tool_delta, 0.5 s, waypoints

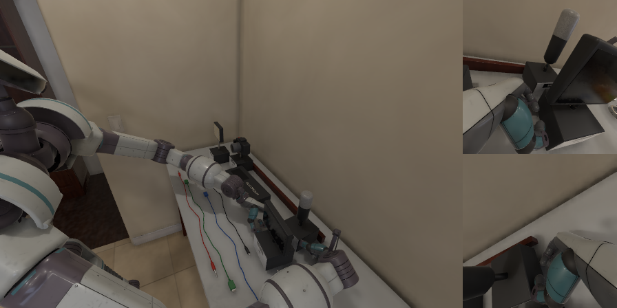R 306 766 543, -47 47 75, 78 62 10, 12, tips 25 35 133, 26 81 135, 8 54 93. L 140 770 605, 11 65 -75, -94 -18 -29, 12, tips 24 -35 134, 26 -81 135, 8 -54 93. Base. Camera 805, 0 51 86, 100 1 0

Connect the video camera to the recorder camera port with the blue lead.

R505491520500500500501t500500500i500500500m500500500 L501500500500500500501t500500500i500501500m500500500 B500500499
